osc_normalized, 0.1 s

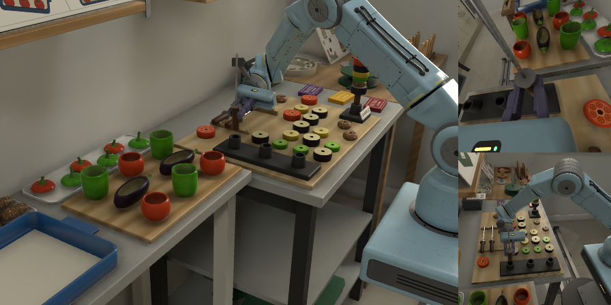R 601 -3 122, 3 94 -34, 100 -3 -1, 17. Camera -20 1098 636, 45 -78 -45, -86 -51 2

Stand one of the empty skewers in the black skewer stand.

[0.000, 0.003, -0.031, 0.000, 0.000, 0.000, 1.00]
